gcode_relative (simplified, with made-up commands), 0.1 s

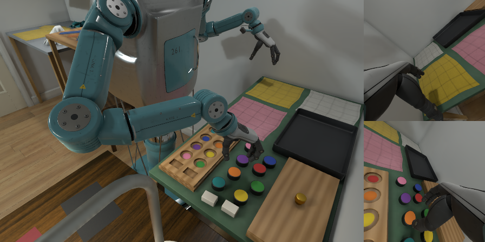R 455 -184 85, 1 0 -100, 80 60 0, 53, tips 15 13 124, 21 81 126, 4 81 125. L 332 460 144, 0 0 -100, -100 0 0, 96, tips 15 12 123, 21 -106 124, 4 -106 125. Base. Camera 554 -647 552, -43 67 -60, 84 54 -1

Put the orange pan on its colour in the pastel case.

T1 G91 G1 X0.2 Y-0.2 Z-8.5 A0.0 B0.0 C0.0 S53.9
